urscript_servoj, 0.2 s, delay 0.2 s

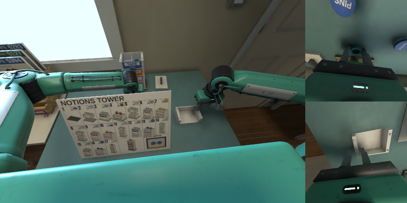R joints 78 69 -89 132 -100 85 -117, 414 -295 92, 0 1 -100, -1 100 1, 30. L joints 81 26 -101 101 59 -72 77, 602 51 16, 33 -3 -94, 10 99 0, 37. Torso joints 556. Base. Head -6 54. Camera 127 -9 587, 58 -6 -81, -11 -99 0
servoj([1.3682, 1.2063, -1.5530, 2.3123, -1.7455, 1.4857, -2.0345]) # right
rq_move(184) # right
servoj([1.4070, 0.4469, -1.7650, 1.7639, 1.0273, -1.2525, 1.3445]) # left
rq_move(169) # left
set_torso([0.556])
set_base([0.000, 0.000, 0.0000])
set_head([-0.1053, 0.9438])

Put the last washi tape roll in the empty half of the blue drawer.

servoj([1.4184, 0.4501, -1.7557, 1.7732, 1.0400, -1.2652, 1.3422]) # left
rq_move(183) # left
set_base([0.000, 0.000, -0.0004])
set_head([-0.1039, 0.9439])
